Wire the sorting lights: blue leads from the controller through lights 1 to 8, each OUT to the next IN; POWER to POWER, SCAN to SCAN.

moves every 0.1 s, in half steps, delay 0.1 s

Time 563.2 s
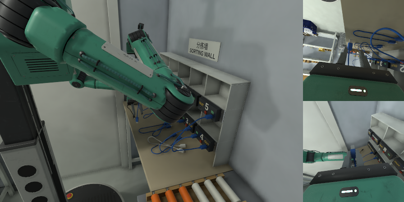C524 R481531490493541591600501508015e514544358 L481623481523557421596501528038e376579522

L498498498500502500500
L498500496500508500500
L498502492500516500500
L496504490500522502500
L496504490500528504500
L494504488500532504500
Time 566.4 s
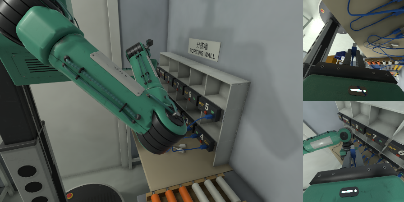C524 R503553462531557576592502461015e505552335 L494607471477585453591502460015e419570528

R551524443488534506500 L532486487528522485500
R549524443488534506500 L532488487526524483500
R549526443488534506500 L532486489526524481500
R549530443488534506500 L532484489526522481500
R547532445490534508500 L532482487524522481500
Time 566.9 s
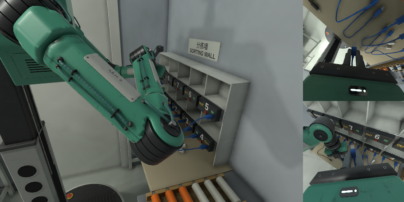C524 R517560447547567557576502435015e502553328 L503604468484597479581501442015e431565525

R547534443490534510500e494498478 L532480489524522479500
R549534441490534510500 L534476489524522477500
R551536441492534510500 L536472487522522478500
R551540441492534510500 L538470485520524478500
R551540439492534510500 L540468481520524478500
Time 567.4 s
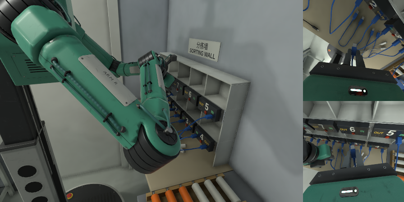C524 R531570432554576536553502415015e499554322 L512598465502600501568500427015e441559523

R553540439492534510500 L542464479519524476500
R555538445494532510500e498496488 L543462475517522476500
R555536453494530510500 L545462469515522476500
R547524473496518506500 L549462459513522476500
R536512493498508504500 L551462449512520478500e545472469
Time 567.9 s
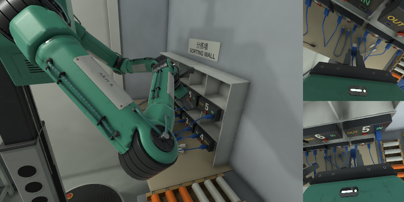C524 R545580419554582518529501404015e498553320 L524589457525596514551499414015e451553519

R524502503 L539472457508514484500e537476473
R512500506 L523482471504508490500
L508490488502504494500
R500496504 L500494496
L498498500
